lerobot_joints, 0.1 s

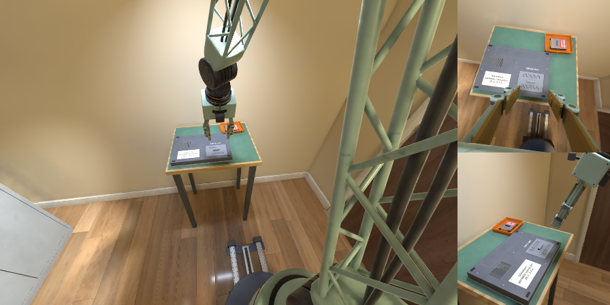R joints -17 15 125 -17 21 32, 673 160 193, 36 0 -93, 0 -100 0, 80. Torso joints 41. Camera 63 198 628, 73 -10 -67, -14 -99 0
{"j1.pos": -17.1, "j2.pos": 14.5, "j3.pos": 125.1, "j4.pos": -17.1, "j5.pos": 21.0, "j6.pos": 31.9, "grip.pos": 45, "t1.pos": 41.5}

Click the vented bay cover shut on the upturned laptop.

{"done": true}
